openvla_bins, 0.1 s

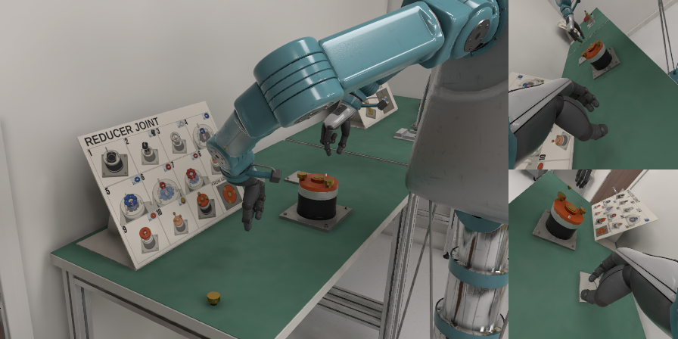R 237 -56 1527, -3 94 35, -88 14 -45, 10, tips 16 29 124, 15 65 126, 7 43 74. L -6 103 1075, -2 93 36, -24 34 -91, 38, tips 15 -20 124, 24 -73 126, 7 -74 125. Base. Camera 589, 3 -93 -36

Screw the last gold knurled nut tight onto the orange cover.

128 128 128 128 128 128 28 128 128 128 128 128 128 128 128 128 119 137 113 128 124 126 101 128 128 128 128 128 128 128 128 128 128 128 128
